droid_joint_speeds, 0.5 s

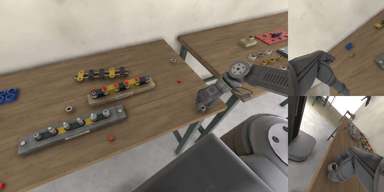R joints 94 114 -117 110 120 -63 -89, 261 -445 16, 0 0 -100, 34 94 0, 19, tips 13 17 105, 13 61 106, 5 37 62, -8 34 55, -18 33 49. L joints 144 81 -120 108 89 -77 26, 476 400 302, 0 0 -100, -100 0 0, 81, tips 13 10 103, 18 -89 104, 3 -90 105, -11 -90 102, -24 -88 86. Torso joints 682. Base. Head -33 51. Camera 115 -41 526, 52 -34 -78, -54 -84 0

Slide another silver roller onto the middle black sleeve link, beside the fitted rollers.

[0.00, 0.00, 0.00, 0.00, 0.00, 0.00, 0.00, 1.00, 0.000, 0.007, -0.002, 0.000, -0.013, -0.003, 0.000, 0.000, 0.000, 0.000, 0.000, 0.000, 0.000, 0.000, 0.000, 0.00, 0.00, 0.00, 0.00, 0.00, 0.00, 0.00, 0.00, 0.000, 0.000, 0.000, 0.000, 0.000, 0.000, 0.000, 0.000, 0.000, 0.000, 0.000, 0.000, 0.000, 0.000, 0.000, 0.000, 0.000, 0.000, 0.000, 0.00, 0.00]
